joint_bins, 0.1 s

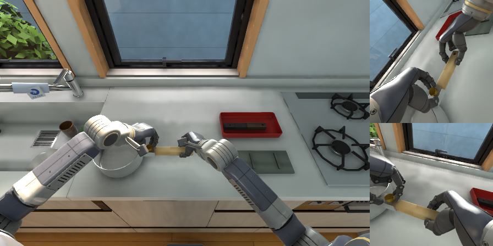R joints 42 21 -79 99 12 -57 54, 478 12 62, 2 48 -88, 100 -3 1, 23, tips 15 28 124, 23 66 125, 6 66 125, -10 43 56, -22 42 51. L joints 60 49 -90 105 44 -63 10, 474 136 91, -1 0 -100, -84 54 1, 25, tips 16 -27 124, 25 -66 125, 6 -68 125, -10 -41 58, -22 -40 52. Torso joints 665. Base. Camera 110 1 671, 64 0 -77, 0 -100 0

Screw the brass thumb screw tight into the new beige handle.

128 128 128 128 128 128 128 20 128 128 128 128 128 128 128 128 128 128 128 128 128 128 128 115 115 133 132 90 103 173 64 128 128 128 128 128 128 128 128 128 128 128 128 128 128 128 128 128 128 128
